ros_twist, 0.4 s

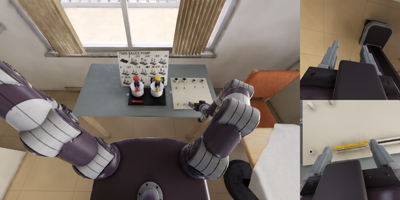R 482 -366 53, 70 2 -71, 0 -100 -2, 94. L 274 466 215, -1 -1 -100, 2 -100 1, 54. Base. Head 0 58. Camera 10 0 868, 53 0 -85, 0 -100 0

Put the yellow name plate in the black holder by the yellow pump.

right_twist: {linear: {x: 0.040, y: 0.001, z: -0.041}, angular: {x: 0.00, y: 0.00, z: 0.00}}
right_gripper: {position: 0.094}
left_twist: {linear: {x: 0.000, y: 0.000, z: 0.000}, angular: {x: 0.00, y: 0.00, z: 0.00}}
left_gripper: {position: 0.054}
cmd_vel: {linear: {x: 0.000, y: 0.000}, angular: {z: 0.000}}
head: {pan: 0.00, tilt: 0.00}
